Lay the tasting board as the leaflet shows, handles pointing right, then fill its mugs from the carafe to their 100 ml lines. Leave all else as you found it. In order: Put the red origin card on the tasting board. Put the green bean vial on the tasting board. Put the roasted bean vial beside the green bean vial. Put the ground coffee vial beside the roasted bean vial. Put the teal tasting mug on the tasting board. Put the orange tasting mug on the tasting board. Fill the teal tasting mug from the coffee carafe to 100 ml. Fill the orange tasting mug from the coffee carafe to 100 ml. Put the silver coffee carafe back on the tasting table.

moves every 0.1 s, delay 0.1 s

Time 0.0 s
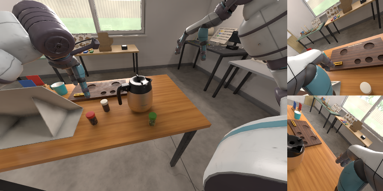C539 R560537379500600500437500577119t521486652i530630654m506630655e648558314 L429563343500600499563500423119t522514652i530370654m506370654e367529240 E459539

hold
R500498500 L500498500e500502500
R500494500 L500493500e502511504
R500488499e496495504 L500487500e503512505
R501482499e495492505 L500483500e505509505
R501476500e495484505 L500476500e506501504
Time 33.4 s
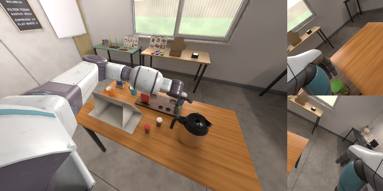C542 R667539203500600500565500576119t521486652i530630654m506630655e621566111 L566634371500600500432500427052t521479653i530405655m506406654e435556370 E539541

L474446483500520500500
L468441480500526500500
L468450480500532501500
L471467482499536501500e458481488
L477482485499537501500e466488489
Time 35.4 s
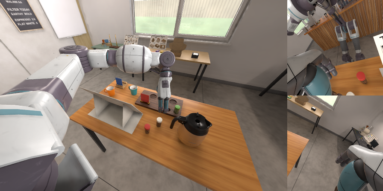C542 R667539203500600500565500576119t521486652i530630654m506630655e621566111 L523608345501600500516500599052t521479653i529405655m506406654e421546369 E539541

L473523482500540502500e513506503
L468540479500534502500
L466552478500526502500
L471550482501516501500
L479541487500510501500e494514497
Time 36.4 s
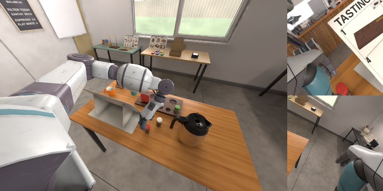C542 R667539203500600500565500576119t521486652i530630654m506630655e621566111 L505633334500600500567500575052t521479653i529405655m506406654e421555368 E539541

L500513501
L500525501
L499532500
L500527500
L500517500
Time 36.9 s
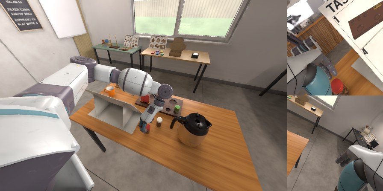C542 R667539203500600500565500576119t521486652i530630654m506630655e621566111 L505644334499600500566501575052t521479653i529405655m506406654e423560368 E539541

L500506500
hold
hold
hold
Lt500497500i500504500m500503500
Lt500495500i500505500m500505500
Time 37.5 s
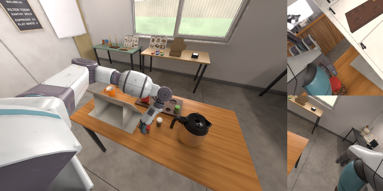C542 R667539203500600500565500576119t521486652i530630654m506630655e621566111 L505645334500600500566500575052t521478653i529406655m506406654e423561368 E539541

Li500505500m500505500
Lt500496500i500505500m500505500
Lt500497500i500505500m500505500
Lt500497500i500505500m500505500
Lt500497500i500505500m500505500
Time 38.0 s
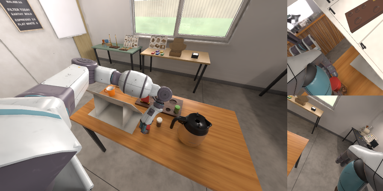C542 R667539203500600500565500576119t521486652i530630654m506630655e621566111 L505645334500600500566500575038t522472653i529414655m506414654e423561368 E539541

Lt500497500i500506500m500505500
Lt500501500i500503500m500505500
Lt500496499i500503499m500501499
Lt500489498i500505498m500501499
Lt501484497i500507498m500502499
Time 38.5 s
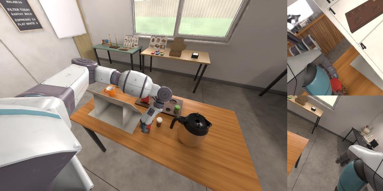C542 R667539203500600500565500576119t521486652i530630654m506630655e621566111 L505645334500600500566500575033t522472653i529419655m506418654e423561368 E539541

L502493502m500503499e501493501
L506480505500499500500t501486497i500509498m500505498
L513464513500498500500m500506498
L521453521500497500500
L529450530500494500500e517480506
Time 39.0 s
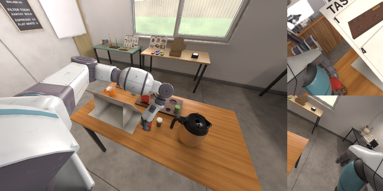C542 R667540204500600500565500576119t521486652i530630654m506630655e621566111 L509636338500600500565500576031t522470653i530418655m506418654e425556369 E539541

L536456537500491500500e524481507
L542469543500486500500e529487506
L546483547500483500500e534495505
L548496550500481500500e537499504
L548508550501482500500e541505503
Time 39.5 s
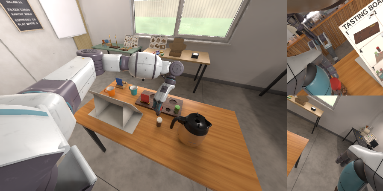C542 R667539204500600500565500576119t521486652i530630654m506630655e621566111 L529619358500600499547501588031t522470653i530418655m506418654e440551372 E539541

L546519548501485499500e544509502
L543531544501490499500e546514499
L533537535502494499500
L522534523
L510525512
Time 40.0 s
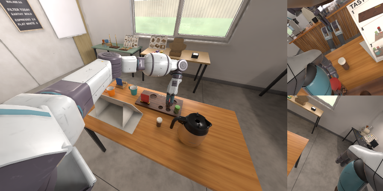C542 R667539203500600500565500576119t521486652i530630654m506630655e621566111 L551632379499600499529501596031t522470653i530418655m506418654e461557370 E539541

L503512504
hold
hold
L500501500
hold
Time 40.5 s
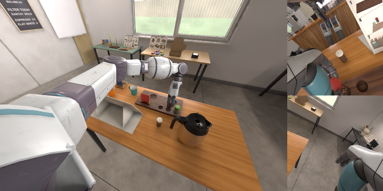C542 R667539203500600500565500576119t521486652i530630654m506630655e621566111 L552635380500600500529500596031t522470653i530418655m506418654e462559370 E539541

hold
hold
L500500500
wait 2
L500504498
L499507496500500501500
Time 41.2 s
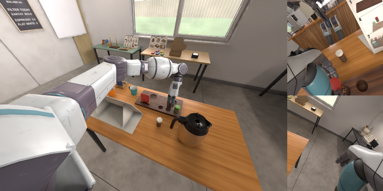C542 R667539203500600500565500576119t521486652i530630654m506630655e621566111 L552636380500600500529500596031t522470653i530418655m506418654e462559370 E539541

L498509497
L499507499
L500508500
L500509500e503501500
L500510500
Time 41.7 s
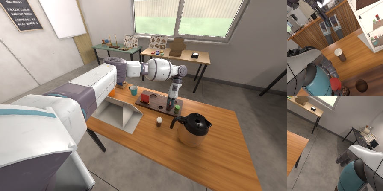C542 R667539203500600500565500576119t521486652i530630654m506630655e621566111 L551640379499600500529500596031t522470653i530418655m506418654e463561370 E539541

L500507500
L500504500
hold
hold
L500502500t501493499i500505499m500503499
Lt501500500i500500501m500501500
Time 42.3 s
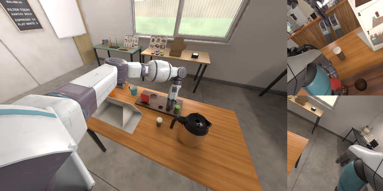C542 R667539203500600500565500576119t521486652i530630654m506630655e621566111 L551642379499600500529500596033t522471653i530418655m505418654e463562370 E539541

Lt500501500i500499500m500499500
hold
Lt500501500i500499499m500499500
Li500498500m500498500
Lt500505500i500494500m500494500
Lt500508500i500489500m500489500
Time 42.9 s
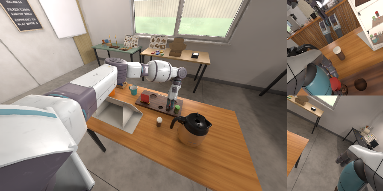C542 R667539203500600500565500576119t521486652i530630654m506630655e621566111 L551643379499600500529500596038t522473653i530415655m505415654e463562369 E539541

Li500491500
Lt500503500
Lt500499500
Lt500499500
L499493500
L499481500
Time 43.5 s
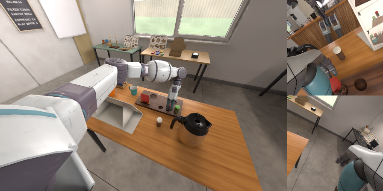C542 R667539203500600500565500576119t521486652i530630654m506630655e621566111 L551641379499600500529500596052t522478653i530406655m505405655e463561369 E539541

L494471492500501500500
L485468478500504500500e477484504
L475474464500510500500e468485503
L467484454499517500500e467489502
L463496448499520500500e469496500
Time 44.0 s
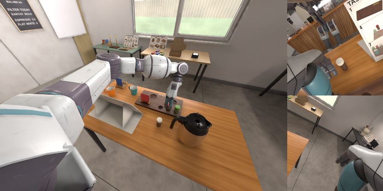C542 R667539203500600500565500576119t521486652i530630654m506630655e621566111 L542629367500600501541499591052t522478653i530406655m505405655e451555371 E539541

L462504447499520501500e471500499
L468508455499515501500e477502499
L477513468498508501500
L488511482498503501500
L495506493
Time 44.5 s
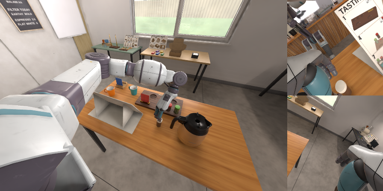C542 R667539203500600500565500576119t521486652i530630654m506630655e621566111 L528633348500600501560499580052t522478653i530406655m505405655e441556371 E539541

hold
hold
hold
hold
hold
L500513500
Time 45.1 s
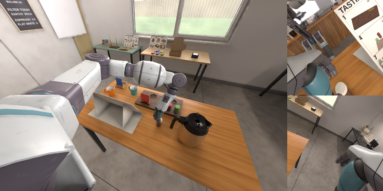C542 R667539203500600500565500576119t521486652i530630654m506630655e621566111 L528633347500600500560500580052t522478653i530406655m505405655e441556371 E539541

L500525500
L499532500
L500527501e503509499
L500517500
hold
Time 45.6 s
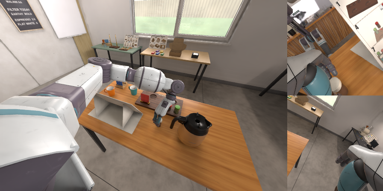C542 R667539203500600500565500576119t521486652i530630654m506630655e621566111 L527645347499600500560501580052t522478653i530406655m505405655e442561370 E539541

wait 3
L500500500
hold
hold
Lt500498500i500502500m500502500
Lt500495500i500505500m500505500
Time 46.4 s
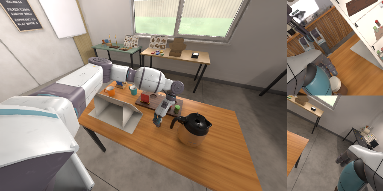C542 R667539203500600500565500576119t521486652i530630654m506630655e621566111 L527645347500600500560500580051t522478653i530406655m505406655e442561370 E539541

Li500505500
Lt500496500i500505500m500505500
Lt500497500i500505500m500505500
Lt500497500i500505500m500505500
Lt500497500i500505500m500505500
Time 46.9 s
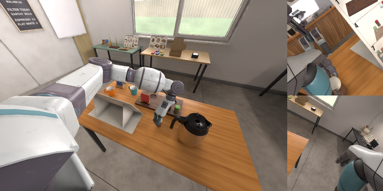C542 R667539203500600500565500576119t521486652i530630654m506630655e621566111 L527645347500600500560500580036t522472653i530415655m505415655e442561370 E539541

Lt499496500i500505500m500505500
Li500501500m500505500
Lt500499500i500502500m500501500
L500500500t501494499i500505499m501501499
Lt501489498i500508498m501503498
L500498501t501490498i500507498
